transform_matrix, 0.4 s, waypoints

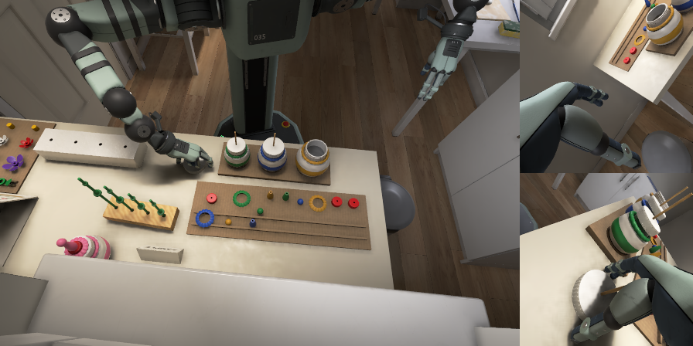R 370 -302 763, 0 1 -100, 30 95 1, 81, tips 13 -10 103, 20 88 105, 5 88 105, -8 34 55. L 395 353 960, 1 0 -100, -86 51 -1, 81, tips 12 8 104, 20 -87 105, 5 -88 105, -8 -34 56. Base. Camera 817 -226 1478, -45 14 -88, 25 97 2
right matrix: -0.953 0.303 0.004 0.370 0.303 0.953 0.006 -0.302 -0.002 0.007 -1.000 0.763; gripper: 0.081; thumb: 0.013 -0.010 0.103; index: 0.020 0.088 0.105; middle: 0.005 0.088 0.105; ring: -0.008 0.034 0.055
left matrix: -0.509 -0.861 0.008 0.395 -0.861 0.509 0.002 0.353 -0.006 -0.006 -1.000 0.960; gripper: 0.081; thumb: 0.012 0.008 0.104; index: 0.020 -0.087 0.105; middle: 0.005 -0.088 0.105; ring: -0.008 -0.034 0.056
base: 0.000 0.000 0.000

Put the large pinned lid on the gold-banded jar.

right matrix: -0.953 0.304 0.006 0.370 0.304 0.953 0.007 -0.302 -0.003 0.008 -1.000 0.762; gripper: 0.074; thumb: 0.013 -0.001 0.104; index: 0.020 0.082 0.106; middle: 0.005 0.083 0.105
left gripper: 0.080; index: 0.020 -0.088 0.105; middle: 0.005 -0.087 0.105; ring: -0.008 -0.033 0.055
